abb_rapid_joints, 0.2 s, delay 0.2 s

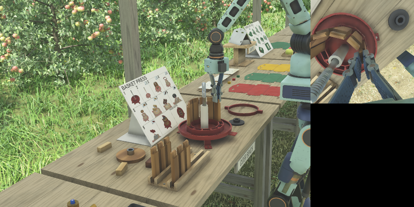R joints -54 24 -24 122 17 36 48, 367 220 974, 0 1 -100, -51 -86 -1, 7. Torso joints 425. Base. Camera -280 1793 1509, 50 -81 -31, -86 -51 -6
MoveAbsJ [-54.1,24.3,-24.5,122.1,17.3,36.3,48.0], vmax, fine, tool0;
g_MoveTo 6.8;
Set_torso [425.1];
Set_base [0.0,0.0,0.0];

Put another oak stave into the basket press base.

MoveAbsJ [-53.8,24.6,-24.2,122.1,17.6,36.0,47.8], vmax, fine, tool0;
g_MoveTo 23.9;
Set_base [-0.1,0.1,0.0];
